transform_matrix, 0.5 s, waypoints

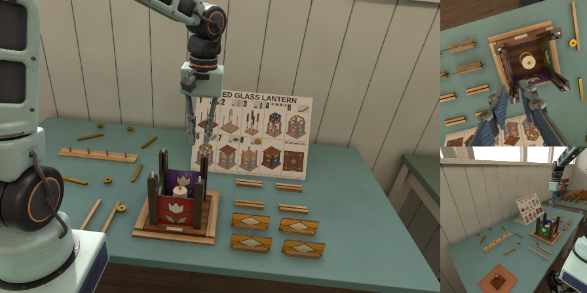R 349 -261 272, 0 0 -100, -1 100 0, 22. Base. Camera -333 -332 657, 86 2 -51, 7 -99 8
matrix: -1.000 -0.007 -0.001 0.349 -0.007 1.000 0.000 -0.261 0.001 0.000 -1.000 0.272; gripper: 0.022
base: 0.000 0.000 0.000

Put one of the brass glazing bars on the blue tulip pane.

matrix: -1.000 -0.007 -0.003 0.350 -0.007 1.000 -0.003 -0.260 0.003 -0.002 -1.000 0.272
base: 0.037 0.060 0.001
